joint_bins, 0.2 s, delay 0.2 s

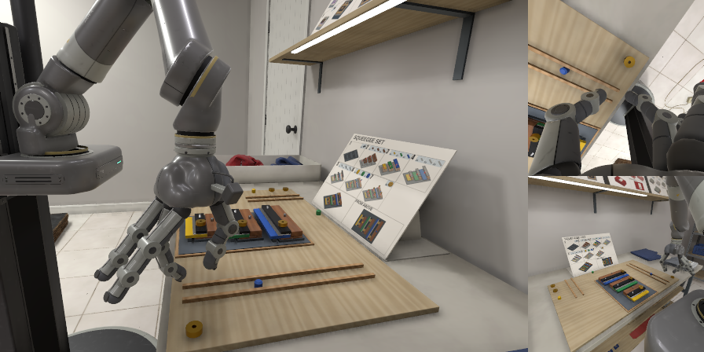R joints 7 37 -47 111 19 56 62, 414 -353 97, -2 -1 -100, -85 -53 2, 31, tips 0 -29 176, 30 124 157, 0 26 178, -30 122 159. Torso joints 734. Base. Camera 448 -776 341, 16 96 -23, 99 -16 4

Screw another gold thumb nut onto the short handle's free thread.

140 134 137 121 129 125 106 53 128 128 128 128 128 128 128 128 128 128 128 128 128 128 128 128
